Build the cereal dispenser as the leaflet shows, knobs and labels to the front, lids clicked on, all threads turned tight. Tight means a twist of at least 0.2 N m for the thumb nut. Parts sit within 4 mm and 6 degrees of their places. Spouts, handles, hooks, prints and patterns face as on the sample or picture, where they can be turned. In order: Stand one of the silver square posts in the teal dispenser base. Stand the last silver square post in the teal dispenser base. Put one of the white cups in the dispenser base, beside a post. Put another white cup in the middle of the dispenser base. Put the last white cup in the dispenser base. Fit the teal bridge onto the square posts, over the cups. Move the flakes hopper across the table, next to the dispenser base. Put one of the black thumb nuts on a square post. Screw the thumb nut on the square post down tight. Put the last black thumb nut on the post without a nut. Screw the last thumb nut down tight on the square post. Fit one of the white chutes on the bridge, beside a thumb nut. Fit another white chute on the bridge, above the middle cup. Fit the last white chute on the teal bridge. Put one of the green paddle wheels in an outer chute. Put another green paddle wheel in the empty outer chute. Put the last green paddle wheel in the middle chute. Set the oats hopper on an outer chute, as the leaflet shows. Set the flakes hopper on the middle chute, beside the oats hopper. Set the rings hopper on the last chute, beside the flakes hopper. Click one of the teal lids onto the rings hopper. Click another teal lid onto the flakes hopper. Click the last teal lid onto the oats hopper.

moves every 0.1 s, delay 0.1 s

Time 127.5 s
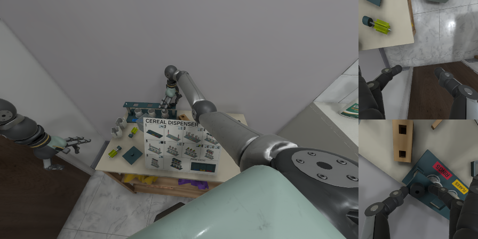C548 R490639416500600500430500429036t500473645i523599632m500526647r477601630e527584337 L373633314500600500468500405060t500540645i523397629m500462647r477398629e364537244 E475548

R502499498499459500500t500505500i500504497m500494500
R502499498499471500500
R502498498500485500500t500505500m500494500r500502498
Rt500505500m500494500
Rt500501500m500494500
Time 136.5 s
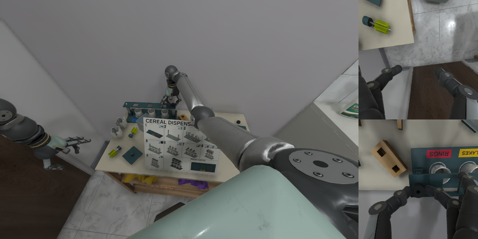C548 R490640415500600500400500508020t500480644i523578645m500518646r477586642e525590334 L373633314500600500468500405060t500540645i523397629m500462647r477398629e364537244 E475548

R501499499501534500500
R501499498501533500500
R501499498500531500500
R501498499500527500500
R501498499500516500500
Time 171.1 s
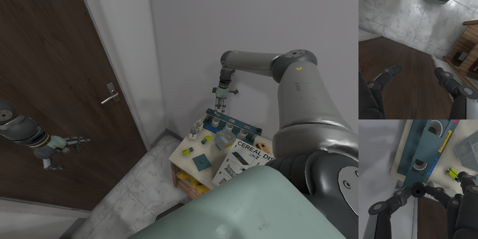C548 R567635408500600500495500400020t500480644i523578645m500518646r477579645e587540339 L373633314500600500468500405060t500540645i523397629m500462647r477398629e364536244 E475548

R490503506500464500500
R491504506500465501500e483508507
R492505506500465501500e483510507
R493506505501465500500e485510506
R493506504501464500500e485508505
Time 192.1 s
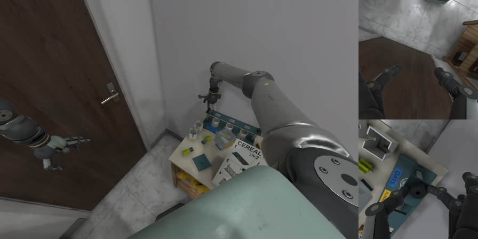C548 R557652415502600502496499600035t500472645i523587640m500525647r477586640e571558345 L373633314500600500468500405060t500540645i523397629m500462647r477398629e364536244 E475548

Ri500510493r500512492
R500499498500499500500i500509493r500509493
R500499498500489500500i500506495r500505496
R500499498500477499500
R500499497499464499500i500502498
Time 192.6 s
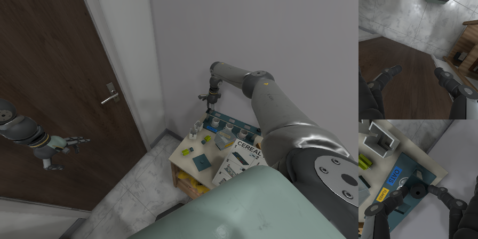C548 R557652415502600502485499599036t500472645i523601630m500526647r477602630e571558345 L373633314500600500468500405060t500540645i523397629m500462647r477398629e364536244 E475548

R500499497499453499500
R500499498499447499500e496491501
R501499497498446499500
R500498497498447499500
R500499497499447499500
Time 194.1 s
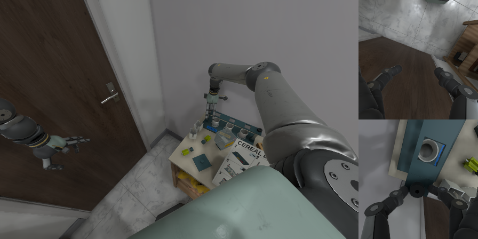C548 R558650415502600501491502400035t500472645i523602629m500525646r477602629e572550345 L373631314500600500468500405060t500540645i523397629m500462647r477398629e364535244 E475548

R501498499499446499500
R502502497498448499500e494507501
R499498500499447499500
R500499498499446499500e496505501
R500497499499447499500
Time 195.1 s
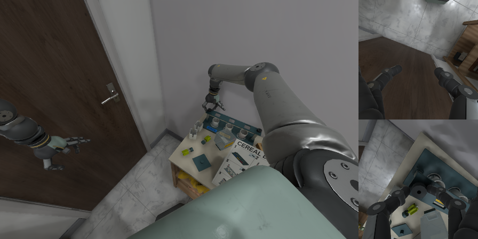C548 R558652415502600501599498511028t500476645i523602629m500522647r477602629e571551345 L373633314500600500468500405060t500540645i523397629m500462647r477398629e364536244 E475548

Rt500502499m500499499
Rt500507497i500499502m500492497r500499501
Rt500514495i500496503m500482493r500496503
Rt500520492i500494505m500473488r500493505
Rt500521492i500494505m500473488r500494505
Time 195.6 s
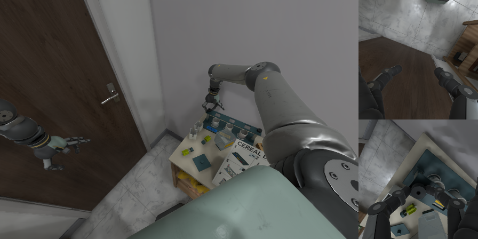C548 R558652415501600502599498512023t500477645i523600631m500518646r477600632e572551345 L373633314500600500468500405060t500540645i523397629m500462647r477398629e364536244 E475548

Rt500521492i500494505r500494505
Ri500494505r500493505
R501498497500506499500i500493505
R502498497500516499500i500493504r500493504
R502499497500530500500i500493504r500493504
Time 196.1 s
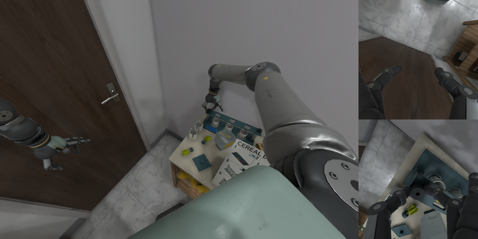C548 R558652415502600502600498505020t500478645i523591638m500517645r477590639e572551345 L373633313500600500468500405060t500540645i523397629m500462647r477398629e364536244 E475548

R501498497501543500500i500493504r500493504
R501498498502551500500t500517493i500493504m500477490r500493504
R500498498502553501500t500518493i500493504m500474488r500494503
R500498498501553501500
R499498498501553501500
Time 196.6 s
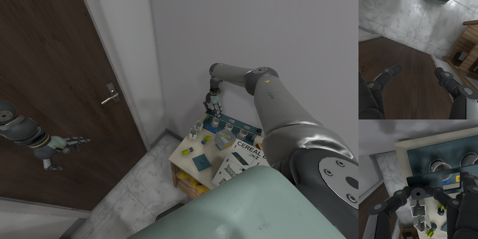C548 R558652415502600502569500428020t500480645i523581644m500517646r477580644e573555345 L373633314500600500468500405060t500540645i523397629m500462647r477398629e364536244 E475548

R499498498502554501500r500498501
R499498498502553501500
R499498498502553501500e494504502
R498498498501553501500e492500501
R498498498502553501500
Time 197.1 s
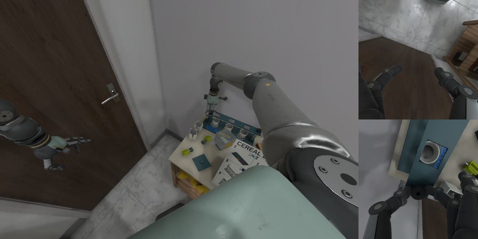C548 R558653414502600502476502403020t500480645i523579645m500518646r477578645e572559344 L373633314500600500468500405060t500540645i523397629m500462647r477398629e363536244 E475548

R498498499502554501500e495501502
R498498499502548501500
R498498499501540501500e492500502
R498498499501536501500
R498498500501534500500e492500501
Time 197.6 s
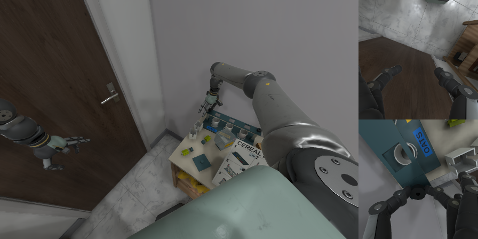C548 R558652414502600501410502457020t500480645i523579645m500517646r477578645e572558345 L373632314500600500468500405060t500540645i523397629m500462647r477398629e363536244 E475548

R499498499502533500500
R499498499502533500500e496500500
R499498500501534501500
R499498499501534501500t500516494i500499500m500478490r500499500e491501502
R499498499501534501500t500517493m500476489
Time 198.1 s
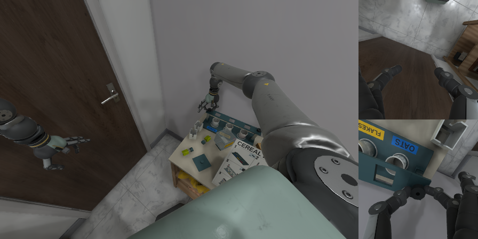C548 R558652415502600501402502519020t500479645i523579645m500517645r477578645e571558345 L373633314500600500468500405060t500540645i523397629m500462647r477398629e363536244 E475548

R500498499501533500500t500518493m500474488
R500498498501534500500t500516493i500499500m500477489e495499500
R500498498502534500500t500518493m500474488
R501498499502533501500t500513495m500482492
R501499498501533501500t500508497m500489496e494501501
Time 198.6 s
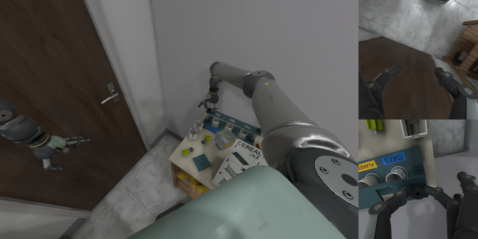C548 R558652415502600502432500574020t500479645i523577645m500517646r477577645e572558345 L373632314500600500468500405060t500540645i523397629m500462647r477398629e364536244 E475548

R501499498501534501500
R501498498501534500500t500507498e494499501
R501498498501533501500
R501498499501530501500
R501499498501522500500
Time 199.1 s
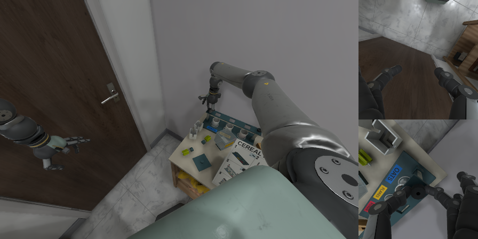C548 R558652415502600501487499599021t500479645i523577645m500518646r477577645e572558345 L373632314500600500468500405060t500540645i523397629m500462647r477398629e364536244 E475548

hold
R500499498500502500500
R501499498t500510497i500501500m500485494r500501500
Rt500512496m500482492
Rt500506498m500491497
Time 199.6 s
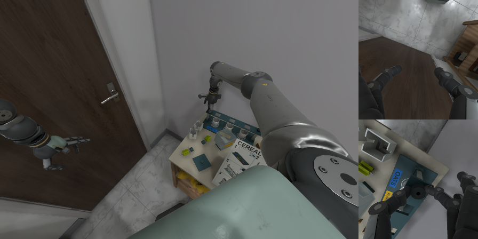C548 R558652415502600501501499600021t500479645i523578645m500518646r477578645e571559345 L373632314500600500468500405060t500540645i523397629m500462647r477398629e364536244 E475548

Rt500499500i500499500m500500501r500499500
Rm500501500
Rt500499500
Rt500499500m500501499
Rt500498500
Rt500494500i500502499m500505500r500502499
Rt500493500i500514493r500512494
Rt500495500i500517491r500514493
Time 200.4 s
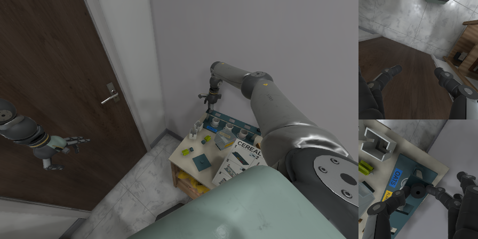C548 R558652415502600501501499600027t500476645i523577645m500521646r477577645e571559345 L373632314500600500468500405060t500540645i523397629m500462647r477398629e364536244 E475548

Rt500498500m500502500r500517490
R499499498500494500500i500513491r500515490
R500499498500483500500i500510492m500501500r500511491
R500498497500469500500r500507494e499493502
R500499497499456499500i500504496
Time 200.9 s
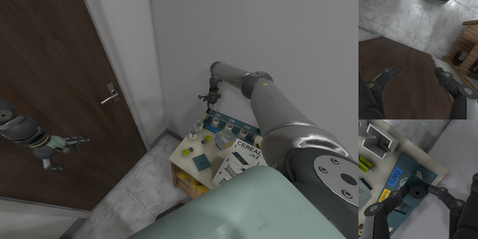C548 R558652415502600501490499599036t500472645i523598633m500526646r477600632e571559345 L373632314500600500468500405060t500540645i523397629m500462647r477398629e364536244 E475548

R500499498499449499500r500504496
R500500498499446499500r500504496
R501498498499447499500
R501499497498446499500
R500498497498446499500
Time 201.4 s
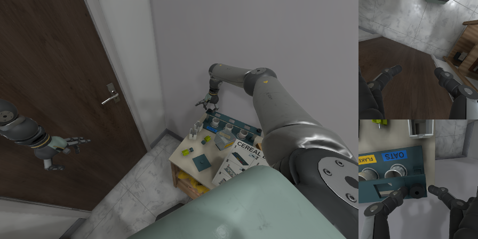C548 R558653415502600502414501552036t500472645i523602629m500526646r477599633e572555345 L373633314500600500468500405060t500540645i523397629m500462647r477398629e364536244 E475548

R500499498499446499500
R500499498499452499500t500503500m500497500e496500501
R501499498499462499500t500505500m500496500
R500499498499477500500t500505500r500504496
R500499498500490500500t500505500m500496500
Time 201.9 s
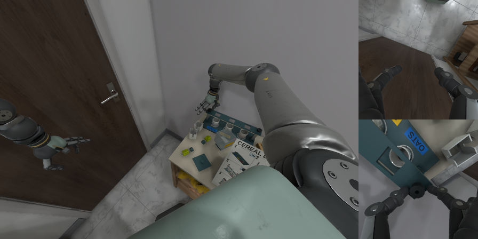C548 R558652415502600502406503465032t500474645i523602629m500524646r477599633e572551345 L373632314500600500468500405060t500540645i523397629m500462647r477398629e364536244 E475548

Rt500501500m500496500
R500499498500500500500t500499500m500496500
Rm500496500
Rt500508498i500499502m500492497r500503497
Rt500516495i500497503m500482493r500501500
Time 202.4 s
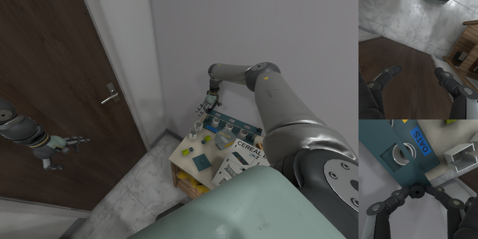C548 R558652415502600502410503456026t500475645i523602629m500520646r477598633e572551345 L373632314500600500468500405060t500540645i523397629m500462647r477398629e364536244 E475548

Rt500522492i500494505m500475488r500497502
Rt500520492i500494505r500495504
Rt500520492i500494505m500474488r500494505
Ri500494505m500473488r500493505
Rt500519493i500493505
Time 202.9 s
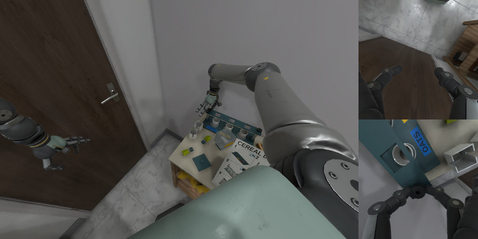C548 R558652414502600501410503457022t500479644i523596635m500518646r477593637e572551345 L373632314500600500468500405060t500540645i523397629m500462647r477398629e364536244 E475548

Ri500493504
R500499499500501500500i500494504r500496502
R500499499501510500500i500493504r500496502
R500499499501521500500i500493504r500496502
R500499498501528501500i500496502r500495502
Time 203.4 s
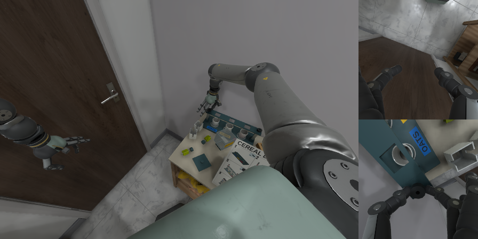C548 R558652415502600502408503462022t500479644i523587641m500518646r477586641e572551345 L373632314500600500468500405060t500540645i523397629m500462647r477398629e364536244 E475548

R500499498501530501500i500497502r500495502
R500499499501531500500i500497501r500495502
R500498499501532500500r500496502
R499499498501531501500
R500499498501532501500i500498501
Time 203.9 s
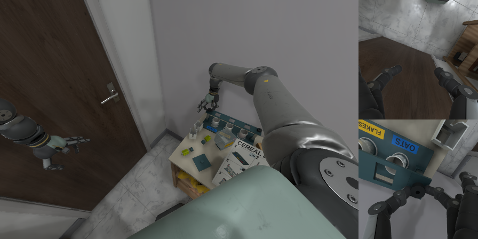C548 R558652415502600502401502517021t500479645i523580644m500518646r477579644e572555345 L373632314500600500468500405060t500540645i523397629m500462647r477398629e364536244 E475548

R500498499501531501500
R500499499501531500500
R499498498501531500500
R499498498501532501500
R500499499501532501500e493502501
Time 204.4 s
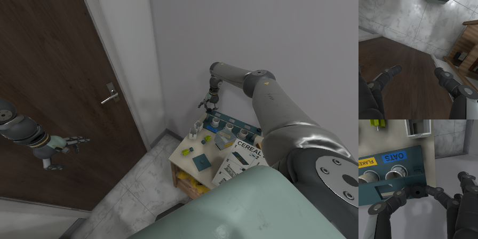C548 R558652415502600502428501569021t500479645i523578645m500518646r477578645e572558345 L373632314500600500468500405060t500540645i523397629m500462647r477398629e364536244 E475548

R500498498501532501500
R499498498501532500500
R500499499501531500500e492500500
R500499499501523500500
R500499498501513501500
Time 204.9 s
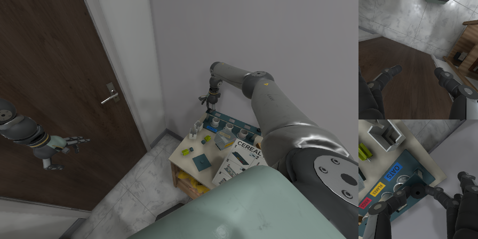C548 R558652415502600501478499598020t500479644i523578645m500517646r477578645e571558345 L373632314500600500468500405060t500540645i523397629m500462647r477398629e364536244 E475548

R500499498500500500500
hold
hold
hold
hold
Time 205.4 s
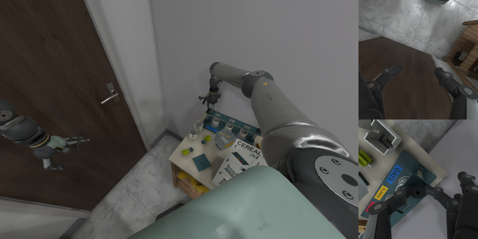C548 R558652415502600501484499599020t500480644i523578645m500517646r477578645e571558345 L373632314500600500468500405060t500540645i523397629m500462647r477398629e364536244 E475548

Rt500517493m500475488
Rt500508497m500488495
Rt500499500m500499500
Rm500501500
hold
Rt500499500m500501500
R500499498t500499500m500501500
Rt500495500i500503499m500506500r500503499
Rt500492500i500514492m500507500r500513493
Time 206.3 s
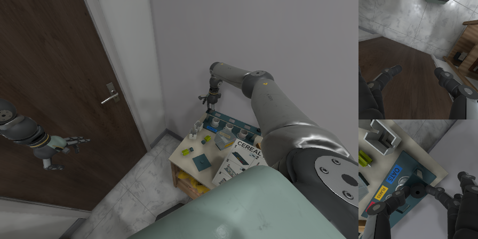C548 R558652415502600501485499599025t500477645i523578645m500520646r477578645e571558345 L373632314500600500468500405060t500540645i523397629m500462647r477398629e364536244 E475548

Rt500492500i500517490r500516491
Rt500493500i500517489r500515491
Rt500496500i500512491r500513491
Rt500501500i500508494r500509493
R500495498
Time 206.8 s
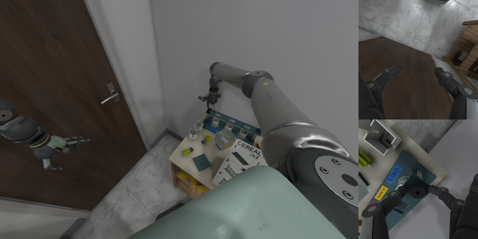C548 R558652415502600501485499599040t500468645i523599633m500527646r477598633e571558345 L373632314500600500468500405060t500540645i523397629m500462647r477398629e364536244 E475548

R500490498t500503500i500504496r500503497
R494485494500497500500i500502498r500502498
R485483488500492500500e507484500
R475484483500486501500r500503497e508480499
R466489477499481501500e503484500
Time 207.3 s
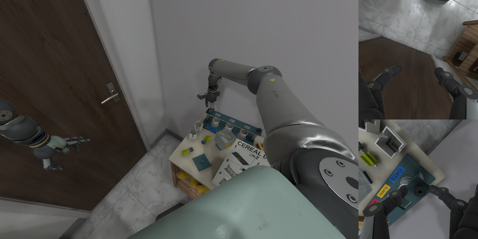C548 R553646412502600502476499597038t500471645i523602629m500527646r477600631e574554344 L373632314500600500468500405060t500540645i523397629m500462647r477398629e364536244 E475548

R460492474499478501500e499489500
R459493474499477501500r500504497e495492501
R462493475499479501500
R465494477499481501500r500502498
R473495482499485501500e488492503
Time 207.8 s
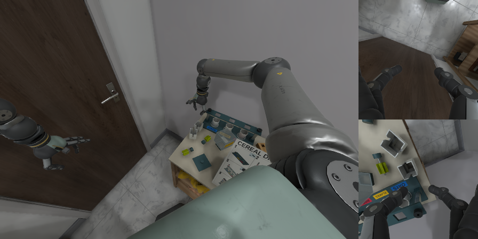C548 R533642400500600501441499580038t500471645i523602629m500527646r477603629e576547344 L373632314500600500468500405060t500540645i523397629m500462647r477398629e364536244 E475548

R482496488499490501500e489490502
R490498493500494500500
hold
hold
hold
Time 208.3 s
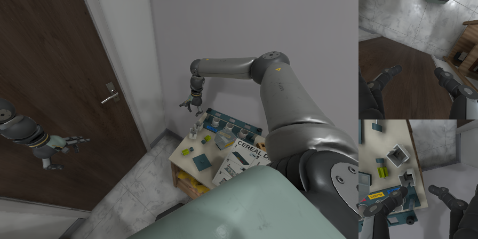C548 R525641396500600501430500571038t500471645i523602629m500527646r477603629e573543344 L373632314500600500468500405060t500540645i523397629m500462647r477398629e364536244 E475548

hold
hold
hold
R501499499
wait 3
B500501496
B502502487
B504504474
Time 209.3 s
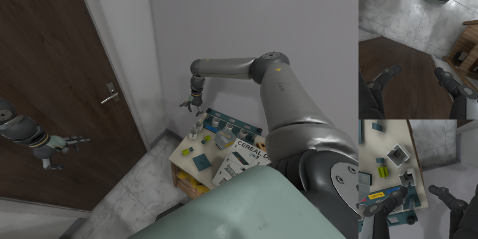C548 R526641396500600500430500572038t500471645i523602629m500527646r477603629e573543344 L373632314500600500468500405060t500540645i523397629m500462647r477398629e364536244 E475548

B505506461
B507507449
B508508440
R501499500 B509510434
B510511427
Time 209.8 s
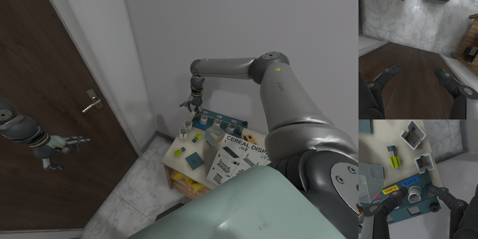C548 R526641396500600500430500572038t500471645i523602629m500527646r477603629e573543344 L373632314500600500468500405060t500540645i523397629m500462647r477398629e364536244 E475548

B511511424
B511510424
B510510427
B509510431
R501499498 B509509438
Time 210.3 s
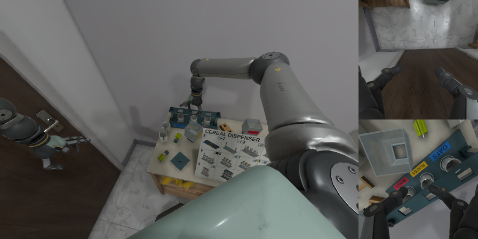C548 R526641396500600500430500572038t500471645i523602629m500527646r477603629e573543344 L373632314500600500468500405060t500540645i523397629m500462647r477398629e364536244 E475548

B508508446
B506506456
B504504468
B502503481
hold
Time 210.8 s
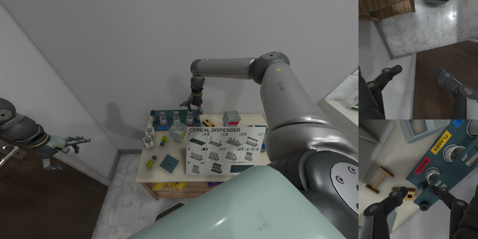C548 R526641396500600500430500572038t500471645i523602629m500527646r477603629e573543344 L373632314500600500468500405060t500540645i523397629m500462647r477398629e364536244 E475548

hold
hold
hold
hold
hold
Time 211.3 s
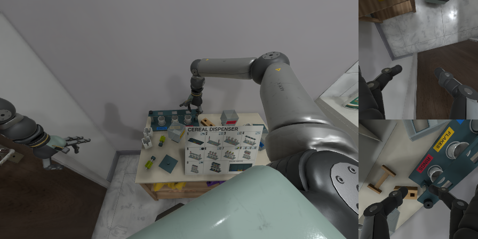C548 R526641396500600501430500572038t500471645i523602629m500527646r477603629e573543345 L373632314500600500468500405060t500540645i523397629m500462647r477398629e364536244 E475548

hold
hold
Rt500499500m500501500
Rt500491503i500495504m500509503r500495504
Rt500474505i500485511m500525504r500485511
